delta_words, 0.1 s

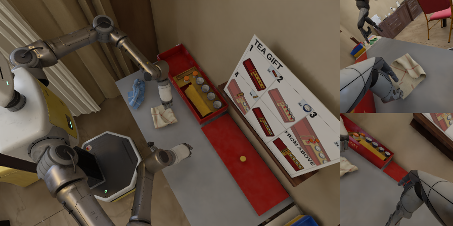R -12 1036 224, 0 100 0, 87 0 49, 73, tips 9 -10 133, 16 112 134, 6 47 81, -11 43 72. L -97 1133 541, 0 100 0, -24 0 97, 13, tips 15 -30 135, 17 -71 135, 7 -47 80, -11 -43 72. Base. Camera 1169, -6 92 39, 100 6 0

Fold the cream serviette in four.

R right 0 tipaway 0 close 1t500501501i500500500m500500500r500500501 L left 1 down 11 tipaway 0t500500500i500500500m500500500r500500500
